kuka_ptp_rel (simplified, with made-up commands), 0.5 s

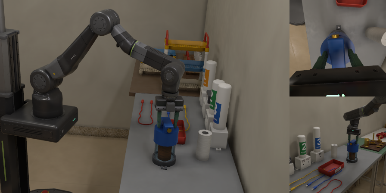R joints 8 51 55 0 74 61, 680 -157 1015, -1 0 -100, 94 35 0, 58. Torso joints 500. Camera 899 -1628 1743, -20 90 -38, 97 24 6

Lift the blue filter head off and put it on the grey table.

PTP_REL {A1 -0.14, A2 0.06, A3 -0.02, A4 -0.33, A5 -0.14, A6 0.41}
GRIP(21.7)
